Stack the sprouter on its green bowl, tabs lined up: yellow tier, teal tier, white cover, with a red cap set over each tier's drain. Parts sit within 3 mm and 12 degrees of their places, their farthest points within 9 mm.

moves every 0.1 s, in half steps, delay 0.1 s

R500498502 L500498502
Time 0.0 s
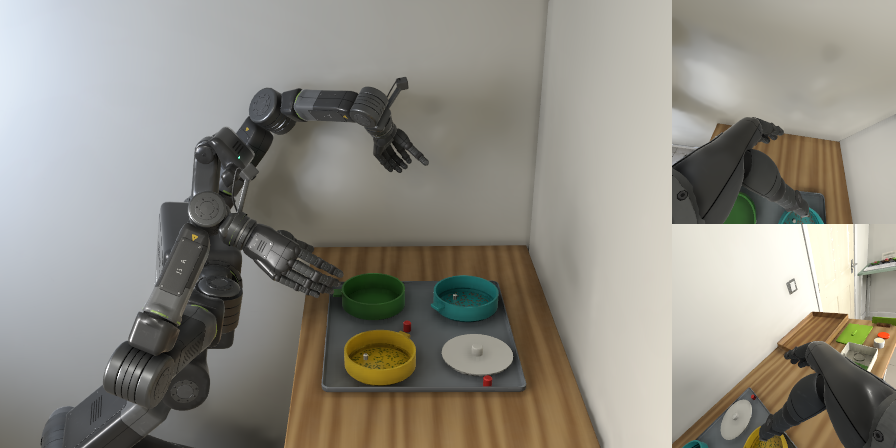C525 R491675583575554537544501410096t515488623i521606624m504606625r487607622l472604602e412706544 L545682721569572495530466411096t515512623i521394624m504394625r487393622l472396602e459656746

R498492502 L498492502
R494478503e484480501 L496476500e504492504
R492460501500500498500e474458500 L492458501500500498500e504478506
R492444501e470440501 L492442503e504466504
R496438502e476432500 L494438503e504464496
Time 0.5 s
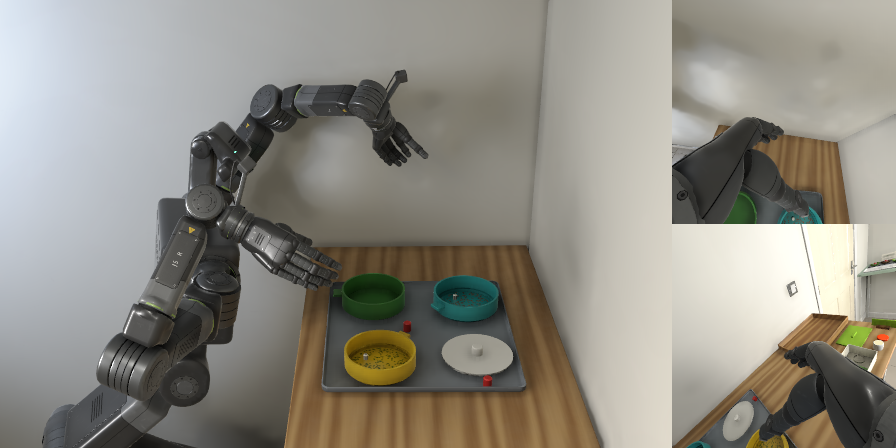C525 R489669583576553537544501410096t515488623i521606624m504606625r487607622l472604602e408699544 L544675720569572495530465411096t515512623i521394624m504394625r487393622l472396602e459652746

R500442502e480432500 L500442502e503466492
R502448502e484440497 L504452502e501464492
R504452504e486442497 L504456504e501464492
R504452506e488442497 L504456504e501464492
R504456506e490444497 L502458504e501466494
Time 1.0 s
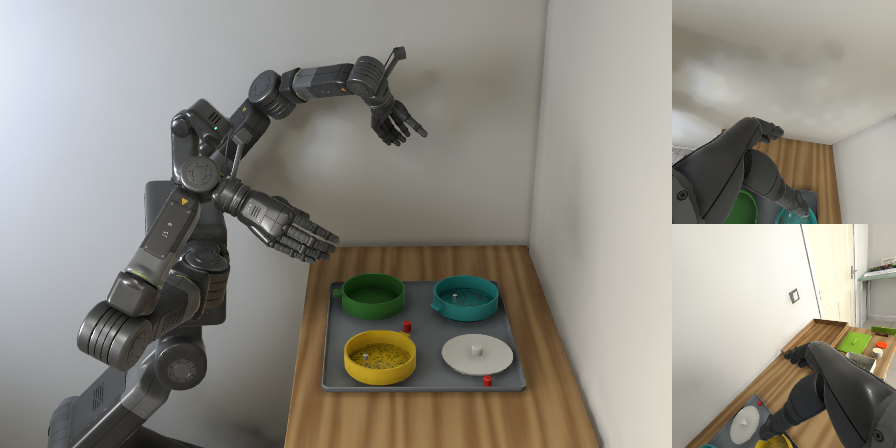C525 R490656583576554537544501410096t515488623i521606624m504606625r487607622l472604602e404683544 L544662720569572495530465411096t515512623i521394624m504394625r487393622l472396602e460643744

R504458504e490448497 L504464504e504468496
R504468504500500502500e490454497 L504472504e506470499
R504484504e492470499 L506488503500500502500e506486501
hold
hold
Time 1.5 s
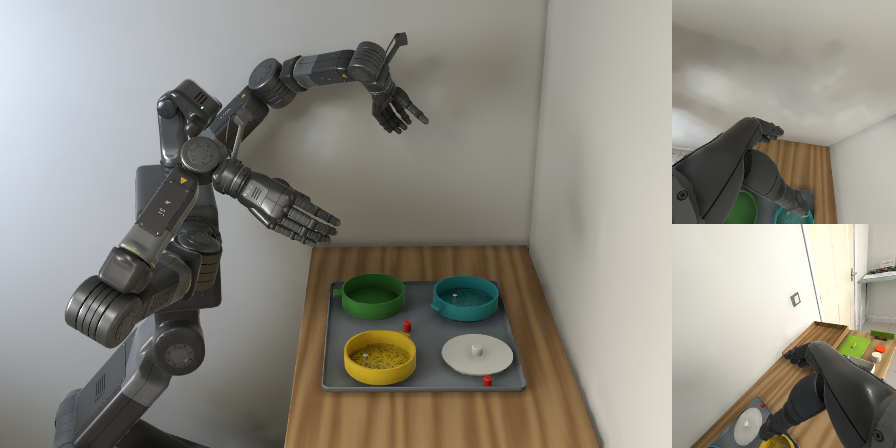C525 R490650583575554537544501410096t515488623i521606624m504606625r487607622l472604602e402674544 L544657721569573495530466411096t515512623i521394624m504394625r487393622l472396602e461638745

hold
hold
R500496502
B497501500
B487503500
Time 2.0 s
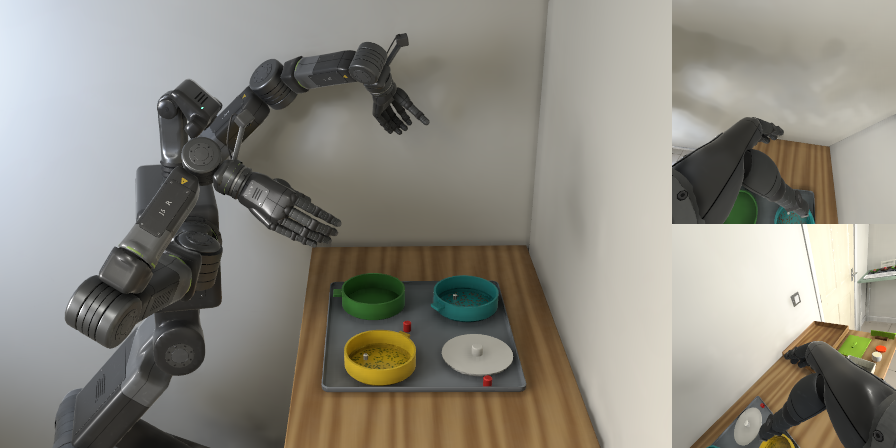C525 R490650583575554537544501410096t515488623i521606624m504606625r487607622l472604602e401674544 L545657720569573495530466411096t515512623i521394624m504394625r487393622l472396602e461638744

B472506501
B459510501
B452512501
B451512500
B457509500
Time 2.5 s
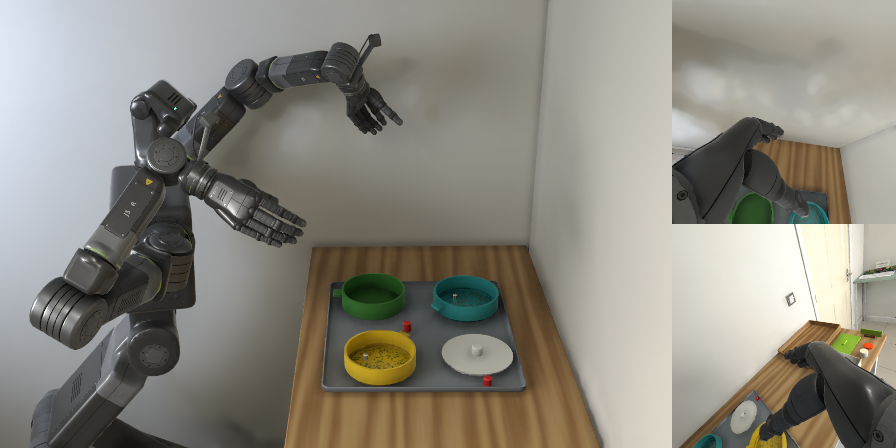C525 R468650584576554537544501410096t515488623i521606624m504606625r487607622l472604602e381674544 L522656722569572495530466411096t515512623i521394624m504394625r487393622l472396602e440638745

B470507500
B487503501
hold
hold
hold
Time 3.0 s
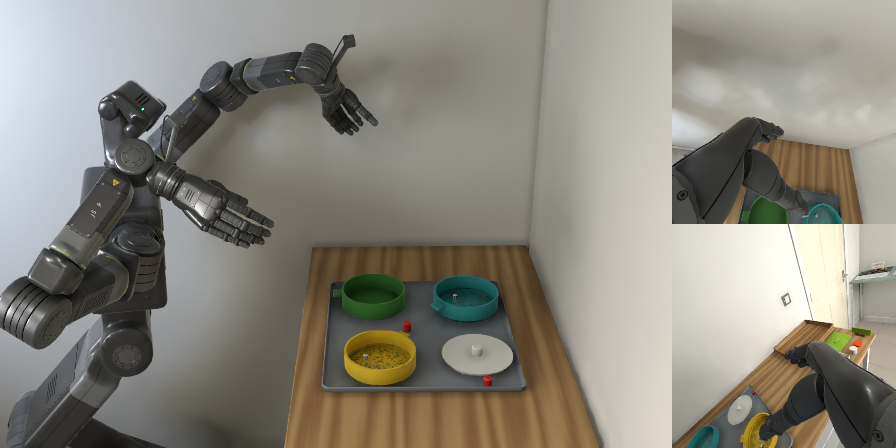C525 R464651584575555538544501410096t515488623i521606624m504606625r487607622l472604602e374674544 L517658721568573496531466411096t515512623i521394624m504394625r487393622l472396602e433639744

hold
hold
hold
hold
hold
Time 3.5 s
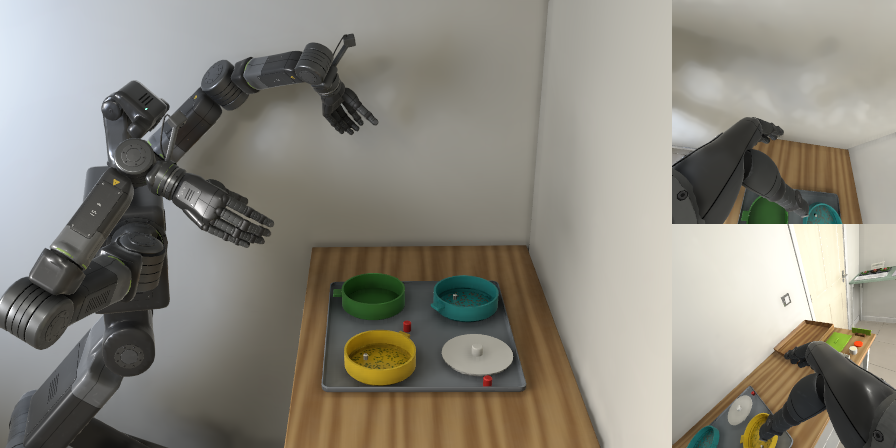C525 R462650583575554537544501410096t515488623i521606624m504606625r487607622l472604602e374674544 L515656721569572495530466411096t515512623i521394624m504394625r487393622l472396602e432638745

hold
hold
hold
Rr500499500
Ri501500500m501500500r500482501l500495503
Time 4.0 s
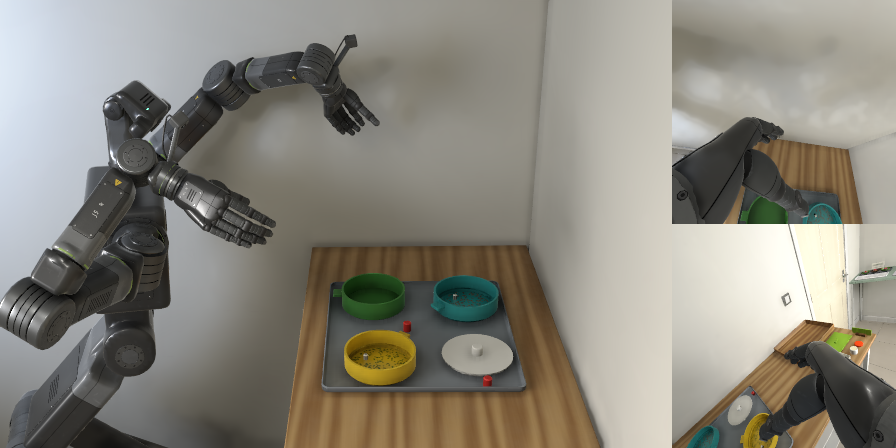C525 R462650583575554538544501410096t515488623i521606624m504606625r487606622l472604602e374674544 L516657721569573495530466411096t515512623i521394624m504394625r487393622l472396602e432638745

Ri502500500r501452490l503467506
Ri502500500m502500500r502438461l507440489
Rr502458450l507444460
Rr501484463l502473455
Rr501498482l501495473
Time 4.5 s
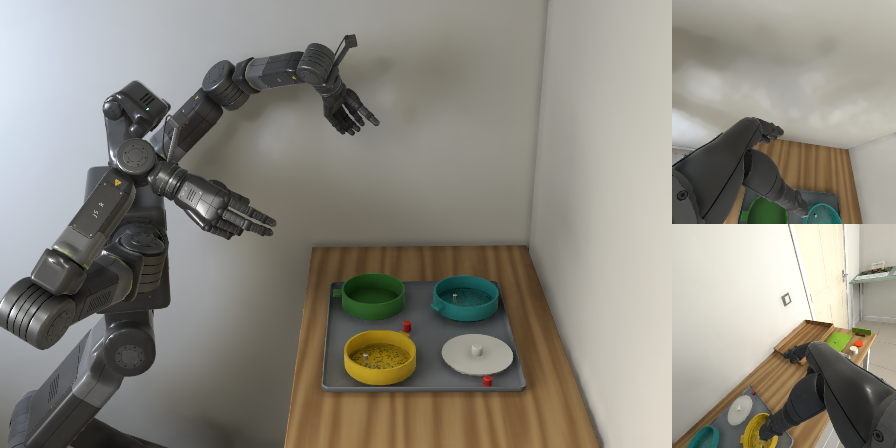C525 R462650583575554537544501410096t515488623i523606624m506606625r490540574l479538571e374674544 L516657721569573495530466411096t515512623i521394624m504394625r487393622l472396602e432638745

Rl500502490
Rt500502501i500495501m500498500r500500495l501500495
R506504503498498500500t500507501i500489501m500492500
R512510505496496500500t500511501i501486501m500488500
R525522510492494501500t500512501i501488500m500488500
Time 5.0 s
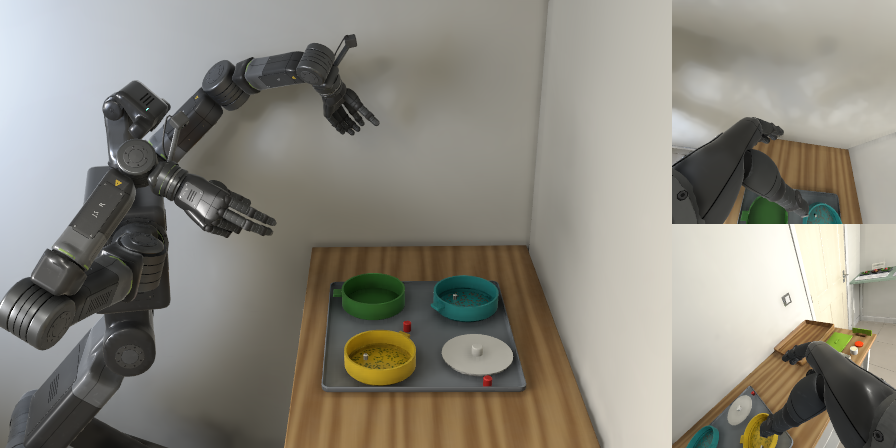C525 R463651584575555538545500411086t515495624i523594626m506599625r490540566l479539559e374675544 L516657721569573495530466411096t515512623i521394624m504394625r487393622l472396602e432638745

R537534513488490503500t500512500i500489500m500488500
R554548516482486504500t500512500i500489500m500488500
R564560519478482504500t500512500i500489500m500488500
R572572522474478506500t500512500i500488500m500488500
R574578526472476506500t500510500i500488500m500488500
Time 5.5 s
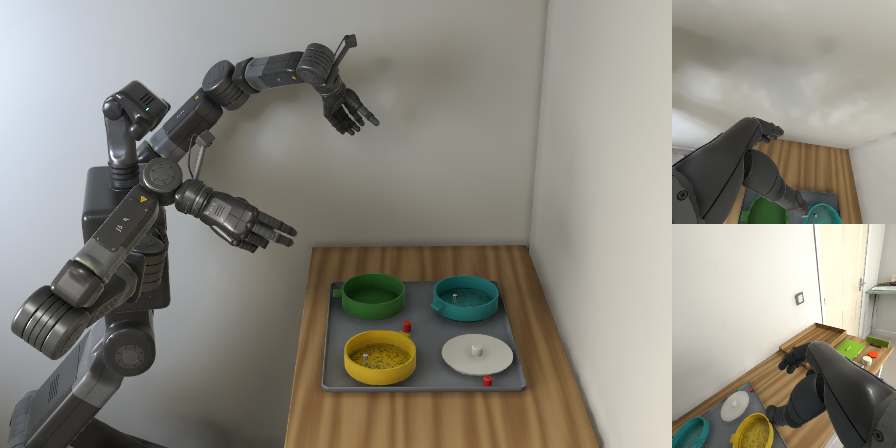C525 R475664587568562538556489418049t515514625i524576626m506579625r490540566l479539559e382678541 L516657721569573495530466411096t515512623i521394624m504394625r487393622l472396602e432638745

R575582530470476507500t500509500i500488500m500488500
R571584532468478507500t500510500i500494500m500489500
R567588534468478507500t500510500i500496500m500495500
R565590537468478507500t500502499i500497499m500498499
R560590539468478507500t501512496i499492497m500492497r500501498l500501499
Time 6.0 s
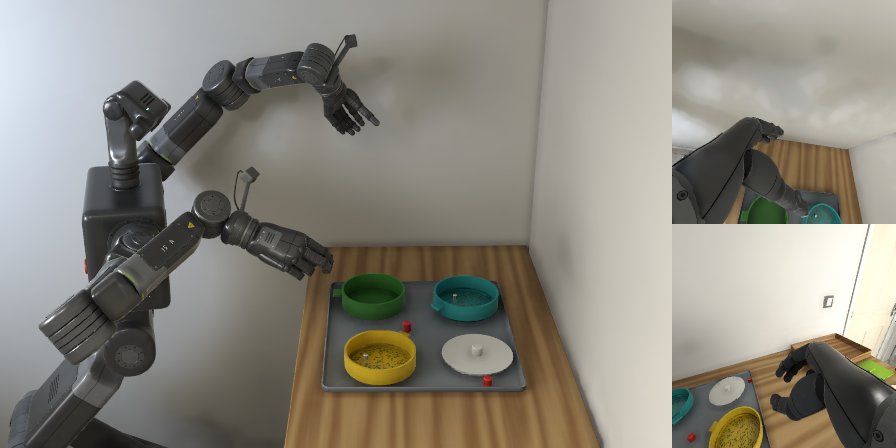C525 R492685594557575533571474435023t515527624i524564625m506566625r490540566l479539559e394679540 L516657721569573495530466411096t515512623i521394624m504394625r487393622l472396602e432638745

R556592541469480509500t500501500i500499500m501500500r500501500l500500501
R548594546467482509500t500509498i499497499m500497499r500501499l500500499
R542596549467484509500t501515496i499494499m500495498r500500497l500500497
R533596553466484507500t499497501i500503501m500501501r500500501l501500500
R525598556469486509500l500500502
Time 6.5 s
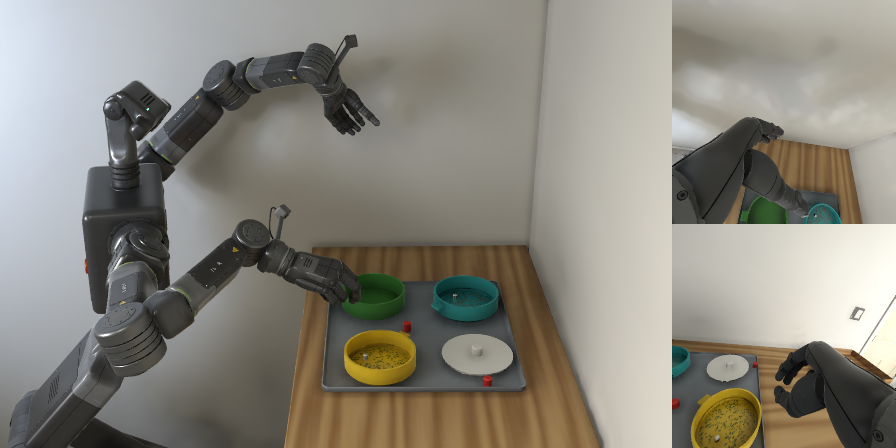C525 R503709604547586519582465456004t516540621i523558624m506560623r490540564l479539557e416689541 L516657721569573495530466411096t515512623i521394624m504394625r487393622l472396602e432638745

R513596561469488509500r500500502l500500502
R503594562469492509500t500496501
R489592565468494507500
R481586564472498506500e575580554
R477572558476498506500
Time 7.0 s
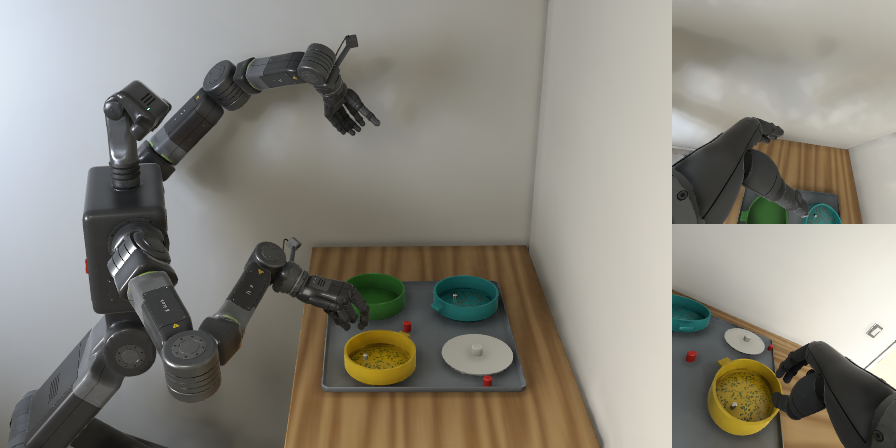C525 R504733617540592499588462471020t515529624i523564626m506564625r490540566l478539560e437709551 L516657721569573495530466411096t515512623i521394624m504394625r487393622l472396602e432638745

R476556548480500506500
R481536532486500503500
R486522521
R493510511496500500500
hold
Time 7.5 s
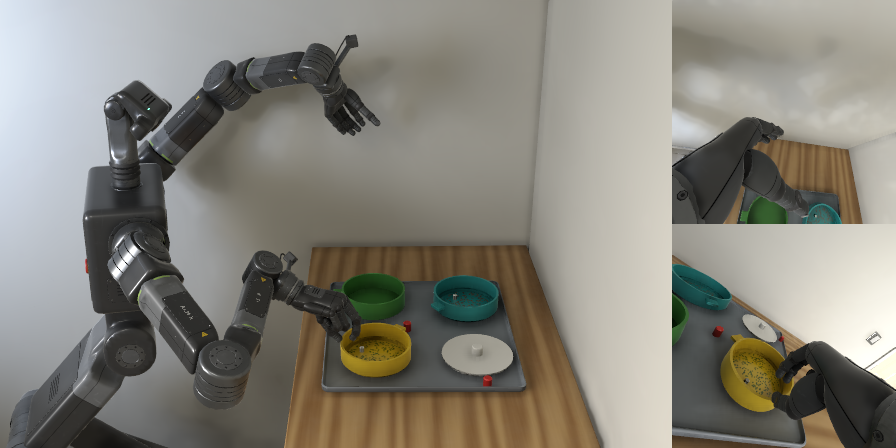C525 R500742625538592490589461475020t515529624i523564626m506564625r490540566l478539560e445718559 L516657721569573495530466411096t515512623i521394624m504394625r487393622l472396602e432638745

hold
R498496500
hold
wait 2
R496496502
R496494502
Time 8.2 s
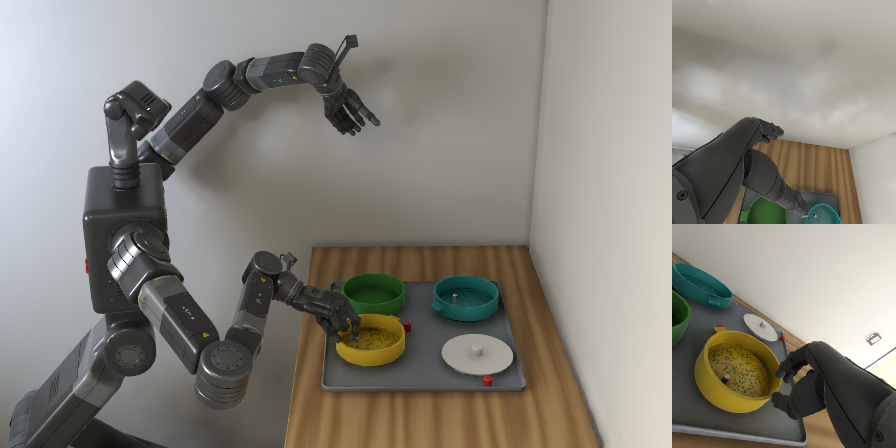C525 R500742625538592489589461475020t515529624i523564626m506564625r490540566l478539560e445719559 L516657721569573495530466411096t515512623i521394624m504394625r487393622l472396602e432638745

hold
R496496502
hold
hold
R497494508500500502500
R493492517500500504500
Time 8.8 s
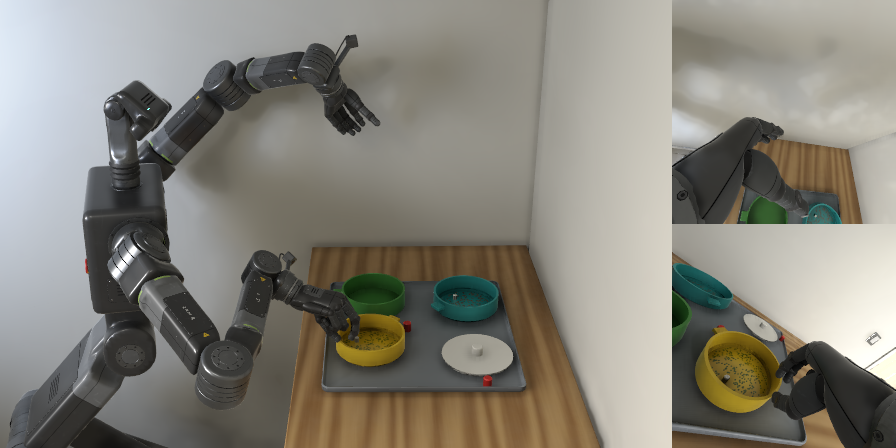C525 R500742625537592489589461475020t515529624i523564626m506564625r490540566l478539560e445719560 L516657721569573495530466411096t515512623i521394624m504394625r487393622l472396602e432638745

R489488537503498508500
R484490554503498510500
R482496566503498508500
R482504566e549512560
R482508552500500502500e544484540
